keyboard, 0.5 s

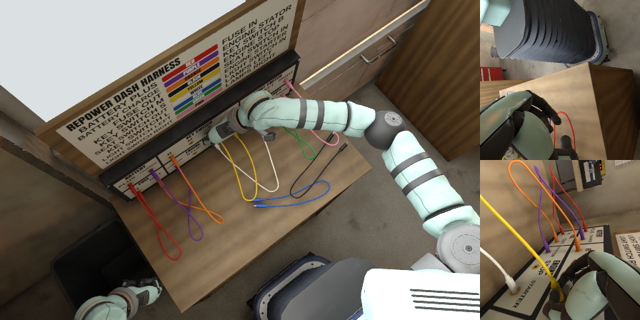R -74 952 384, -28 87 42, -82 1 -57, 3, tips 17 29 90, 15 50 93, 6 38 53. L -237 931 3, -38 80 47, -91 -42 -2, 10, tips 14 -23 90, 14 -56 91, 5 -36 63. Base. Camera 1075, 0 95 31, 100 0 0

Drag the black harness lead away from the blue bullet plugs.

R> d31 r23 s30 k1 e5 l1 z8 thumb -2 -4 1 index -1 8 0 middle 0 -2 6
